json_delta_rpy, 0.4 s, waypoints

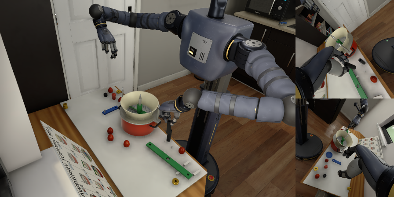R 402 -358 301, 0 0 -100, 0 100 0, 55, tips 14 12 125, 23 82 126, 6 82 126, -10 40 66, -22 40 59. L 381 131 176, 1 0 -100, -1 100 0, 11, tips 15 -32 125, 24 -58 126, 7 -59 126, -10 -40 60, -21 -39 55. Camera 925 634 827, -51 -63 -59, -80 59 6

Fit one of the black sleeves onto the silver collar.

{"right": {"position": {"x": 0.2, "y": -0.4, "z": -0.2}, "thumb": {"thumb_x": 0.0, "thumb_y": -0.7, "thumb_z": -0.1}, "index": {"index_x": 0.0, "index_y": 0.2, "index_z": 0.0}, "ring": {"ring_x": -0.1, "ring_y": 0.0, "ring_z": -0.3}, "little": {"little_x": 0.1, "little_y": 0.1, "little_z": -0.2}}, "left": {"position": {"x": 10.9, "y": -62.5, "z": 73.1}, "rotation": {"roll": 0.0, "pitch": 0.5, "yaw": -14.7}, "grip": 0.00, "thumb": {"thumb_x": 1.4, "thumb_y": -15.5, "thumb_z": -5.0}, "index": {"index_x": -2.1, "index_y": 7.0, "index_z": -3.0}, "middle": {"middle_x": -1.0, "middle_y": 8.0, "middle_z": -3.5}, "ring": {"ring_x": 0.0, "ring_y": -1.0, "ring_z": -2.5}, "little": {"little_x": -0.1, "little_y": -1.3, "little_z": -3.1}}}
